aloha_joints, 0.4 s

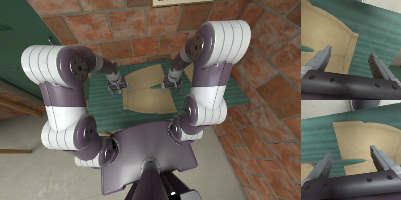R joints 9 6 17 125 0 32 -9, 336 -232 1076, 0 0 -100, 0 100 0, 94. L joints -16 17 18 108 0 38 16, 399 91 1070, 0 0 -100, 0 100 0, 94. Torso joints 797. Base. Camera -4 -12 1653, 45 -11 -88, -24 -97 0
[-0.284, 0.290, 0.309, 1.879, 0.000, 0.664, 0.284, 1.00, 0.160, 0.112, 0.297, 2.182, 0.000, 0.551, -0.160, 1.00, 0.797, 0.000, 0.000, 0.000]

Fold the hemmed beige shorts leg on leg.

[-0.284, 0.292, 0.309, 1.877, 0.000, 0.665, 0.284, 1.00, 0.160, 0.114, 0.297, 2.180, 0.001, 0.553, -0.160, 1.00, 0.797, 0.080, -0.033, 0.000]
